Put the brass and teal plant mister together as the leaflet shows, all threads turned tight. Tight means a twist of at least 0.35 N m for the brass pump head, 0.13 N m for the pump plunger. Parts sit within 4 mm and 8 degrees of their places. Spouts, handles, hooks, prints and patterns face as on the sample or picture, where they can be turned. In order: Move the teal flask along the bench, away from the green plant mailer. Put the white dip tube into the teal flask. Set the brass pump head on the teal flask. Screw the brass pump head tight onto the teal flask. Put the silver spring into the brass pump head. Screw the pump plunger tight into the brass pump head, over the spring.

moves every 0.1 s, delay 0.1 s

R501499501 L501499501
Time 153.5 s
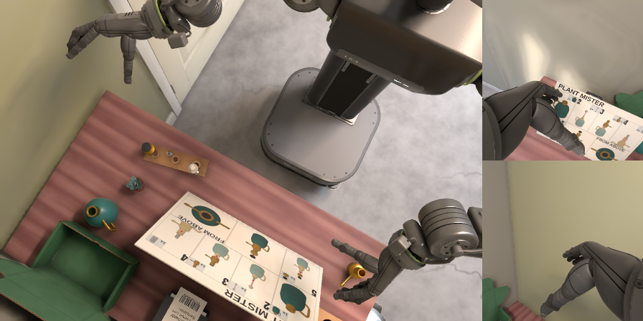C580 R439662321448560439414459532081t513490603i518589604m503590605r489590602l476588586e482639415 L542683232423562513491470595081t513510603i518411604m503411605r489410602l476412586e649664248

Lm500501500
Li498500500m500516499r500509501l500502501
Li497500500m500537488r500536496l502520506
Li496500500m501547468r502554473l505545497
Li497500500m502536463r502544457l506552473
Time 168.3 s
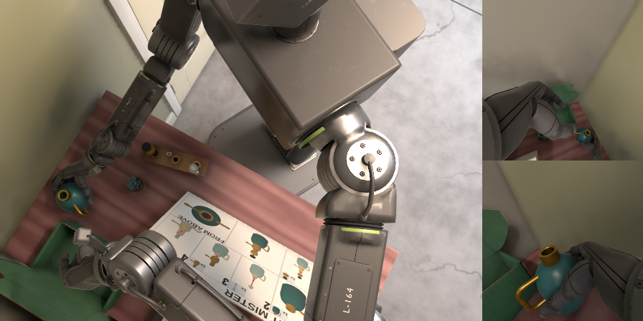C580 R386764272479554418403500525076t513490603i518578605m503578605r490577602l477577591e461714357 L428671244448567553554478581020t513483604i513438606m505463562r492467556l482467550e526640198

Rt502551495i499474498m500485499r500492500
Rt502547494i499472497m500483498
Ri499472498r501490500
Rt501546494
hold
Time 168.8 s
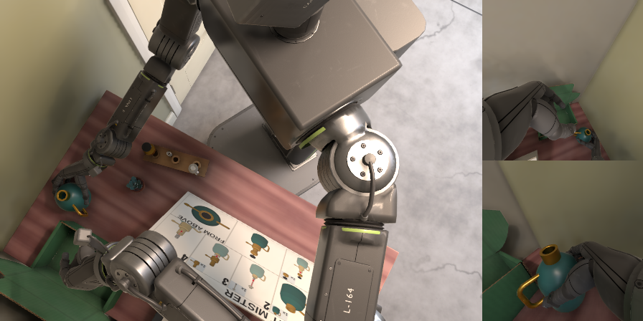C580 R386764272479554418403500525068t513498605i517578605m503579605r489578602l476576592e461714356 L428671244447567553554478581020t513483604i513438606m505463562r492467556l482467550e526640198

hold
R500493501
R500485502
R500472501
R500461501
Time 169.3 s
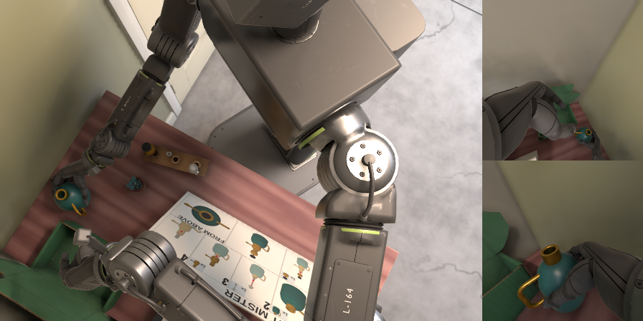C580 R386762272479554419403500525068t512498605i517578605m503579605r489578602l476576592e461714358 L427671244448567553554478581020t513483604i513438606m505463562r492467556l482467550e526640198

R501454501
R502451501e483493520
R503451500e483492518
R503451500t501545495e483492515
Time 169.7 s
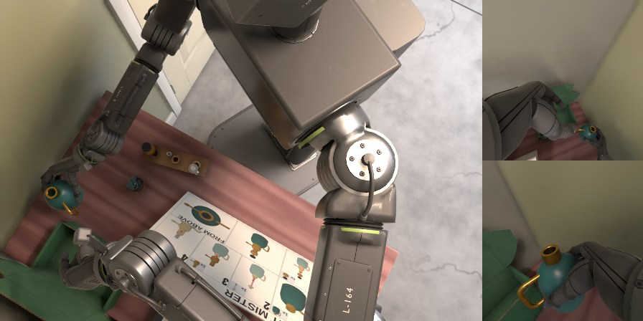C580 R386748272479554419403500525068t512498605i517578605m503579605r489578602l476576592e457713364 L428671244448567553554478581020t513483604i513438606m505463562r492467556l482467550e526640198

R509453499500499500500e487494512
R516456497500498500500e492496510
R520468496e498499506
R521481496499497500500e502501503
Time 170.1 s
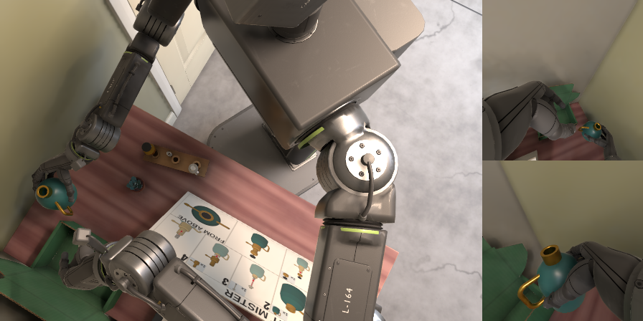C580 R389734271480554419403500524068t512498605i517578605m503579605r489578602l476576592e453711369 L427671244448567553554478581020t513483604i513438606m505463562r492467556l482467550e526640198

R515492498e503501501
R509497499e502501500
Re500500499
hold
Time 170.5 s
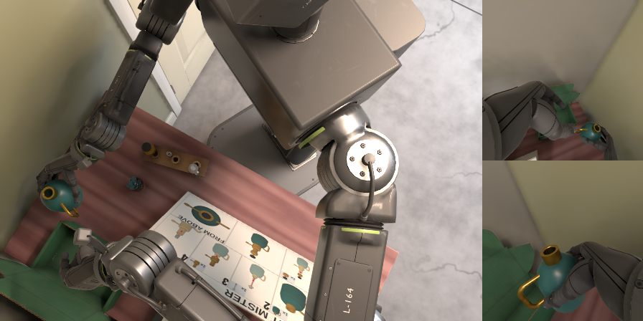C580 R393731270482554418403501522068t512498605i517578605m503579605r489578602l476576592e454711370 L428671244448567553554478581020t513483604i513438606m505463562r492467556l482467550e526640198

hold
hold
B497499503
B487495513
B472489526
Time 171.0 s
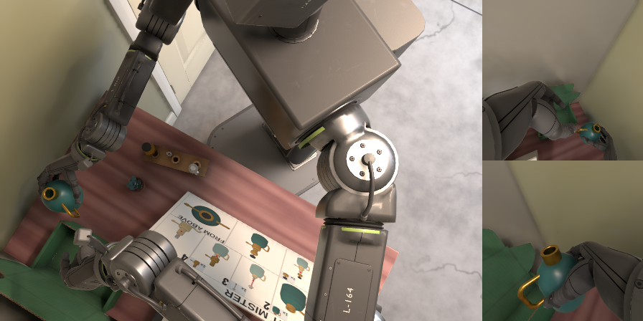C580 R394731270482554418402501521068t512498605i517578605m503579605r489578602l476576592e454711371 L428671244447567553553478582020t513483604i513438606m505463562r492467556l482467550e527640198

R504496504500500501500 B459484539
B450480547
B446478552
R500499502 B446478552
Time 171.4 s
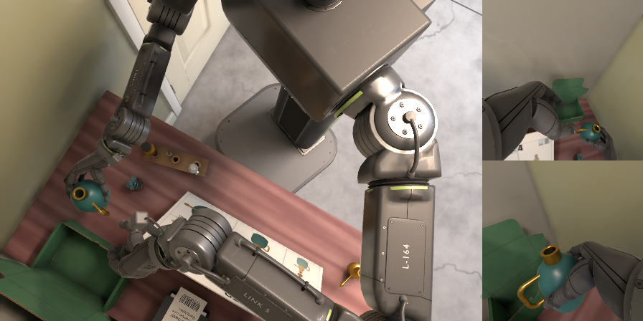C580 R410731270490554416401500512068t512498605i517578605m503579605r489578602l476576592e460711377 L447671247442567547545478587020t513483604i513438606m505463562r492467556l482467550e550639212

Rt501544496i500472498 B451480548
B459483540
B471488528
B485494514
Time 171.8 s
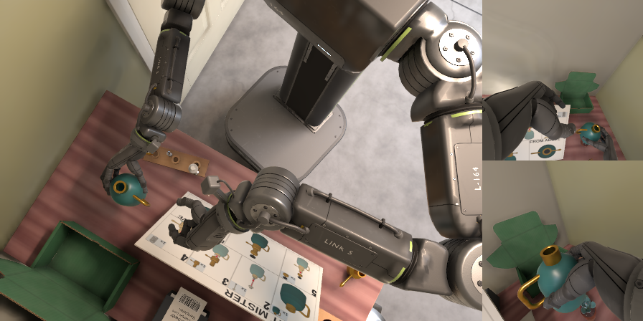C580 R434731274503554416400500497068t511498605i517578605m503579605r489578602l476576592e466711385 L473671257436567538531478592020t513483604i513438606m505463562r492467556l482467550e578640235

hold
hold
hold
hold
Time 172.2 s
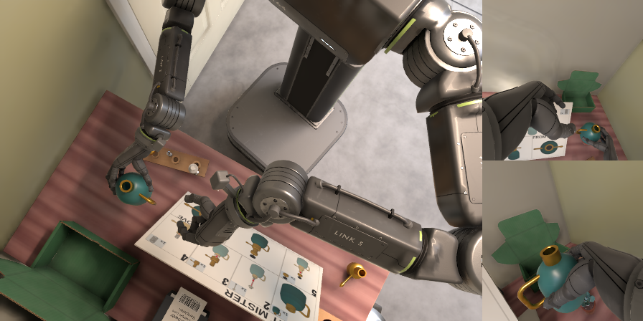C580 R435732273504554416400500495068t511497605i517578605m503579605r489578602l476576592e467711386 L475671257435567537530478593020t513483604i513438606m505463562r492467556l482467550e582640240

hold
hold
hold
hold
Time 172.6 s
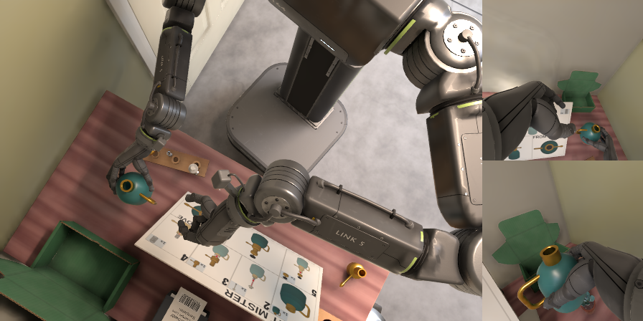C580 R436731274504554416400500495068t511497605i517577605m503579605r489578602l476576592e467711387 L476671258435567537530478593020t513483604i513438606m505463562r492467556l482467550e583640240

hold
Rt502543496r501490500
hold
hold
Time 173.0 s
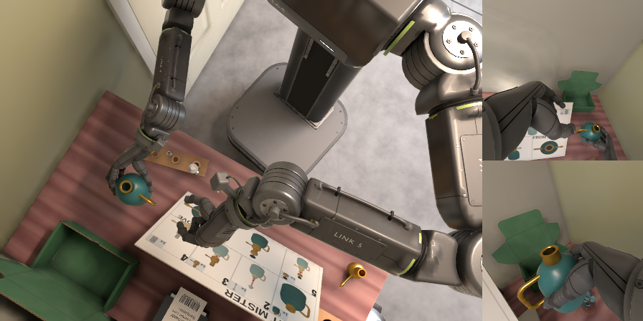C580 R435731274504554416400500495068t511497605i517577605m503579605r489578602l476576592e467711387 L475671257435567537530478593020t513483604i513438606m505463562r492467556l482467550e583640240

hold
R507499501500499500500 L500504504499502500500
R514499501 L500511506498504500500
R530499501500497500500 L499523512497508500500
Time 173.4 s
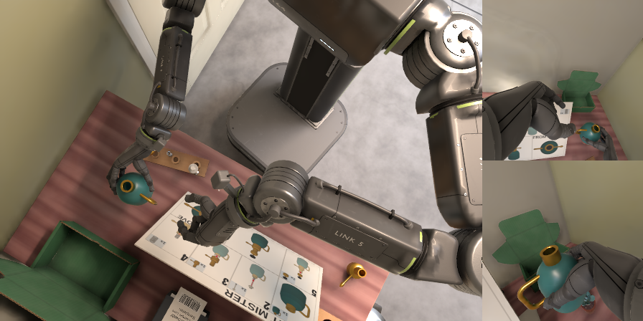C580 R436731274504554416400500495068t511497605i517577605m503579605r489578602l476576592e467711387 L475672258436567537531478593020t513483604i513438606m505463562r492467556l482467550e583640240

R544498502500496500500 L499534517495511500500
R557498502500494500500e522508504 L498544523494514500500
R565498502500493500500e525509504 L498551526493517500500
R570499501500492500500t503543497m501484499e528508504 L497555528493518500500
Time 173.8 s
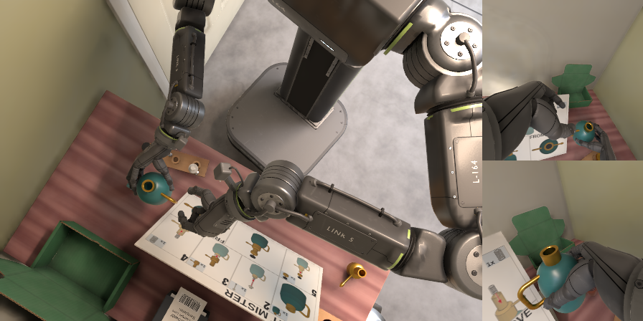C580 R450731274508554417400500490068t511497605i517577605m503579605r489578602l476576592e473713388 L474683263441569541542483589020t513483604i513438606m505463562r492467556l482467550e582645240

R572499501499492500500e530508502 L497557528493519500500
R572499501499492500500e531507502 L497557528492518501500
R572499502499492500500e532507501 L497557529492519501500
R572499502500492500500e533506500 L497556529492518502500
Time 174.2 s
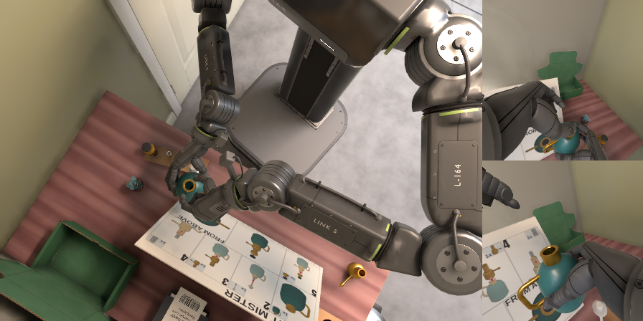C580 R473732274515554417402500482068t512497605i517577606m503579606r489577602l476576592e482716389 L473701272449572547560490580020t513483604i513438606m505463562r492467556l482467550e579653241

R570500502500493500500e533504499 L497556528493518502500
R563509501500493500500e530503499 L497556526494516502500
R554519501500494499500e526501500 L498554522494514502500
R537531502e519501500 L499547516496509502500
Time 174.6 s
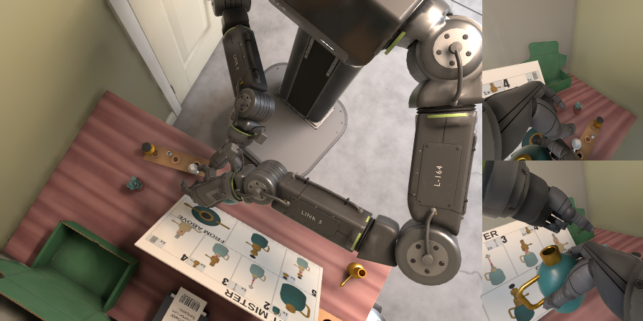C580 R495733274521554419403499475068t512497605i517577606m503579606r489577602l476576592e493718390 L473719280457575550574497567020t513483604i513438606m505463562r492467556l482467550e574663243

R521538502e512500500 L499538510
R510542502 L500530505499502500500
R503543502 L500526503
R501543502 L500524502
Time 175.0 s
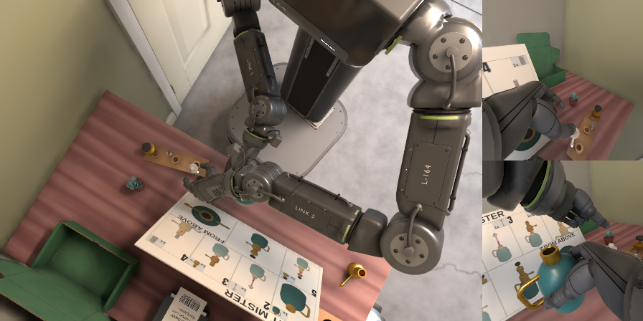C580 R502745274523554419404500472068t512497605i517577606m503579606r489577602l476576592e499718390 L472732283460576551578500562020t513483604i513438606m505463562r492467556l482467550e572672246

R500542502 L500523501
R500537503e502500492 L500520501
R500531503500500500500 L501516501
R500523502 L501511501
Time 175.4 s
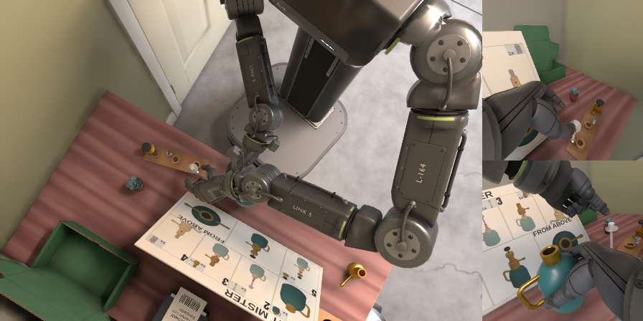C580 R502759274524554419404500472068t512497605i517577606m503579606r489577602l476576592e501718388 L472739283460576551578500562020t513483604i513438606m505463562r492467556l482467550e572677249

R500516502 L500506502
R500509502
hold
L500500501
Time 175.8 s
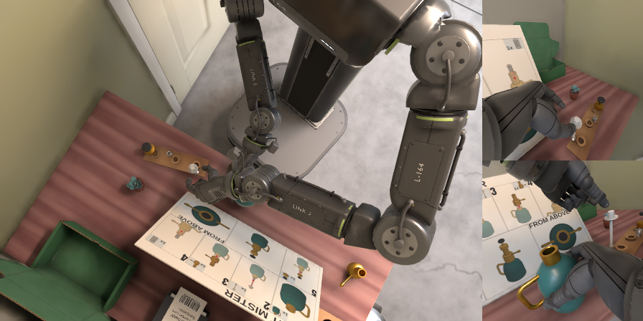C580 R502764274524554419404500472068t512497605i518577606m503579606r489577602l476576592e501718386 L472742283460576551578500562020t513483604i513438606m505463562r492467556l482467550e572679250

hold
hold
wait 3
Rt502543496r501490501 L497503504t500497500i500503500m501500500
L495507506t500495499i500506499l500500499
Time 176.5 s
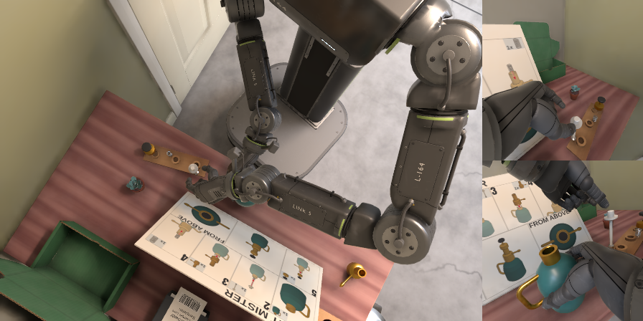C580 R503764274524554419404500472068t513497605i518577606m504578606r489577602l476576592e501718386 L472742283460576551578500562020t513483604i513438606m505463562r492467556l482467550e572679250

R499500501 L492512510t501483497i502517496m500500498r500500498l500500498
Rt502544496i498473497m500486498r501492500 L491515511t500499500i500503500m499500500r500499500l501500500e489512508
L492515512t501490498i501510498m500500499r500499499l501500499e489511508
L493512509t500507502i499492502m500500501r500500501l500500501
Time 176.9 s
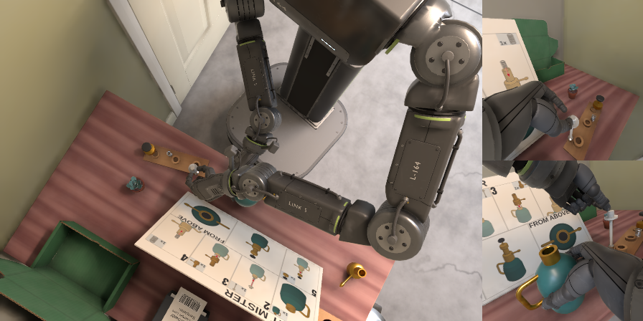C580 R502764274523554419404500472068t513496605i518576606m504578606r490576603l476576592e501718386 L471744285460576551578500562005t513474603i514449604m505463561r492467555l482467549e570682252

L496507507
hold
L499501502
hold
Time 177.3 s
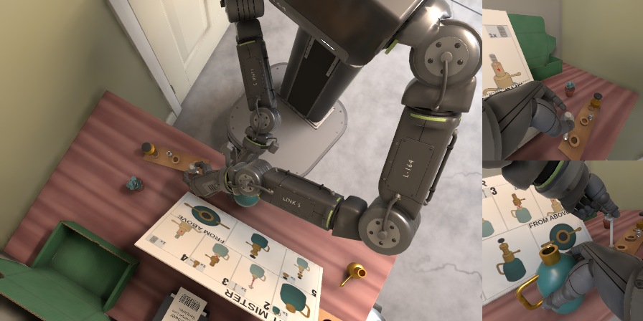C580 R502764274523554419404500472068t514496605i518576606m503578606r490576603l476576592e501718386 L469748287460576551578500562013t513479605i513442605m505463562r492466555l482467550e567684254

hold
hold
hold
Rt500544496
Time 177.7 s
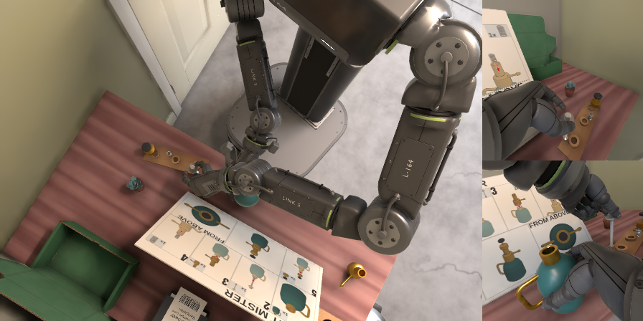C580 R502764274523554419404500472068t514496605i518576606m503578606r490576603l476576592e501718386 L468748287460576551578500562015t513480605i513442606m505463562r492466555l482467550e567684254

hold
hold
hold
hold
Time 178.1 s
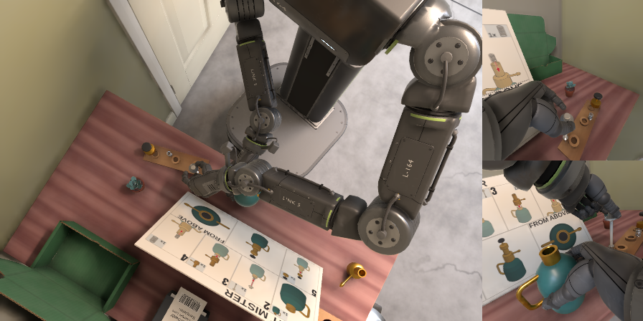C580 R502764274523554419404500472068t513496605i518576606m503578606r490576603l476576592e501718386 L468748288460576551578500562015t513480605i513442606m505463562r492466555l482467550e567684254

hold
hold
hold
hold
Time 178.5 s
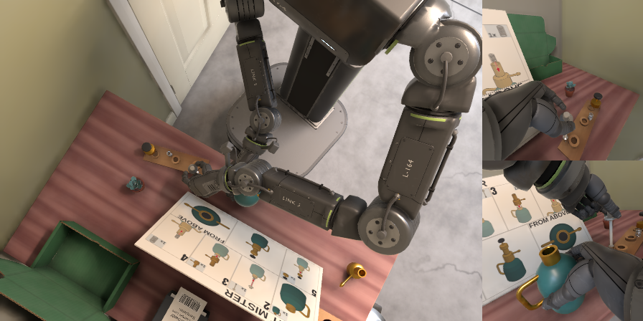C580 R502764274523554419404500472068t513496605i518576606m503578606r490576603l476576592e501718386 L468748287460576551578500562015t513480605i513442606m505463562r492466555l482467550e567684254

hold
hold
hold
hold
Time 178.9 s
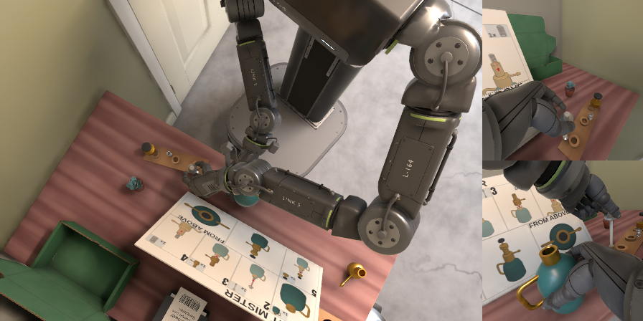C580 R502764274523554419404500472068t513496605i518576606m503578606r490576603l476576592e501718386 L468748287460576551578500562015t513480605i513442606m505463562r492466555l482467550e567684254

hold
hold
hold
hold
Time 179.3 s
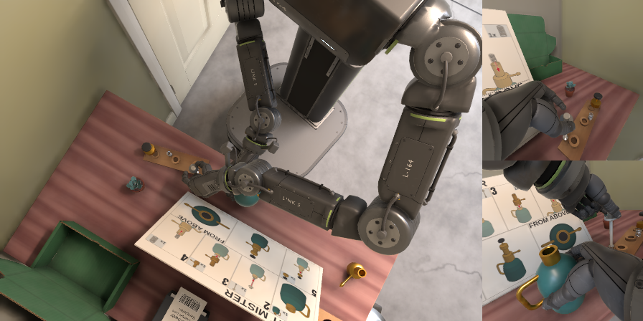C580 R502764274523554419404500472068t513496605i518576606m503578606r490576603l476576592e501718386 L468748287460576551578500562015t513480605i513442606m505463562r492466555l482467550e567684254

hold
hold
hold
hold
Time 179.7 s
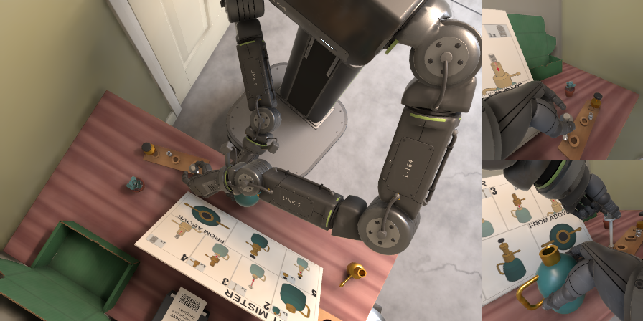C580 R502764274523554419404500472068t513496605i518576606m503578606r490576603l476576592e501718386 L468748287460576551578500562015t513480605i513442606m505463562r492466555l482467550e567684254

hold
hold
Lt500493500i500505500
Li500506500
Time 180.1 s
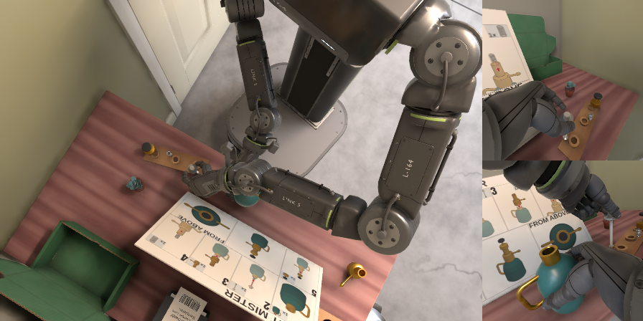C580 R502764274523554419404500472068t513496605i518576606m503578606r490576603l476576592e501718386 L468748287460576551578500562015t513480605i513442606m505463562r492466555l482467550e567684254

Lt500493500i500506500
Lt499494500i500506500
Lt500494500i501506500
Lt500494500i501507500
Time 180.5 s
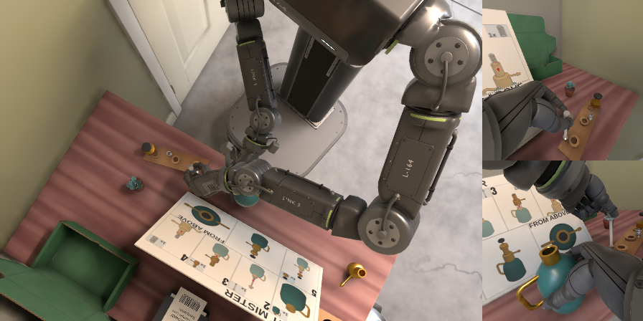C580 R502764274523554419404500472068t513496605i518576606m503578606r490576603l476576592e501718386 L468748287460576551578500562005t513473605i513447606m505463562r492466555l482467550e567684254

Lt500496498i501505498
Lt500492496i501509496m500500499r500500499l501500499
Lt501487494i502513494m500500497r500500497l501500498
Lt501486495
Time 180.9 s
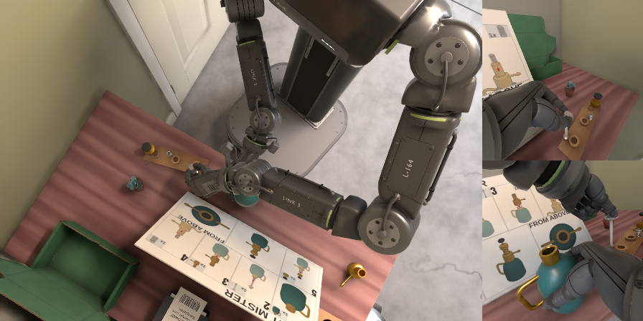C580 R502764274523554419404500472068t513496605i518576606m503578606r490576603l476576592e501718386 L468748287460576551578500562002t513471605i513450606m505463562r492466555l482467550e567684254

L500497501m500500497l501500498
L500492501m500500497r500500498l500500498
L501482501r500500498
L501469501
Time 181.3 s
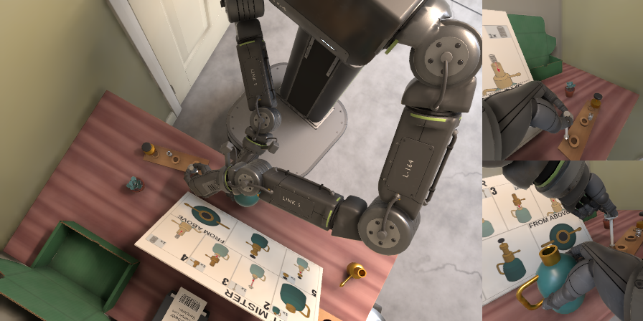C580 R502764274523554419404500472068t513496605i518576606m503578606r490576603l476576592e501718386 L468748287460576551578500562003t513472605i513449606m505463558r492467552l483467547e567684253

L506459499500499500500m500500497r500500498l500500498
L517453494500497500500e519472483
L531453489500494500500e534472483
L546458483500491500500m500500498r500499498l500499498e550474487
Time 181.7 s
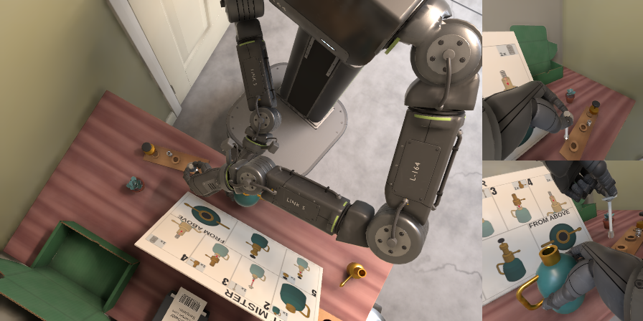C580 R502764274523554419404500472068t513496605i518576606m503578606r490576603l476576592e501718386 L470737287459576550577500563003t513472605i513449606m505463555r492467550l482467545e570678249

L556464480500488501500e561476492
L562468477500487501500
L562474478500487500500
L558482479500488500500m500499499r499499499l500499499
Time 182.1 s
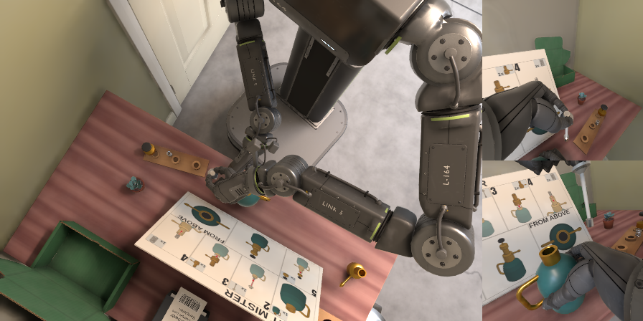C580 R502764274523554419404500472068t513496605i518576606m503578606r490576603l476576592e501718386 L483725281454576546571500570003t513472605i513449606m505463554r492466548l482466544e587669246

L547493483500490500500
L530505490
L514511496
L504510499
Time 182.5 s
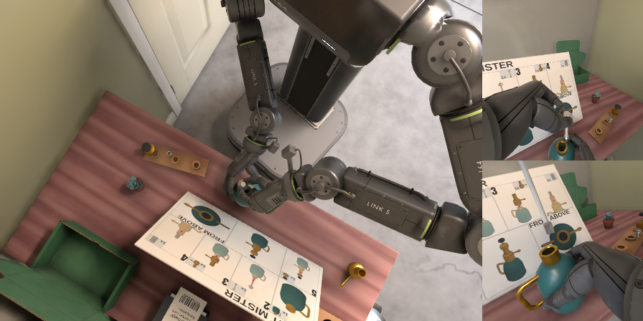C580 R503764274523554419404500472068t513496605i518576606m503578606r490576603l476576592e501718386 L501720274448576539561501579003t513472605i513449606m505462553r491465547l482465543e605664249

hold
hold
hold
hold
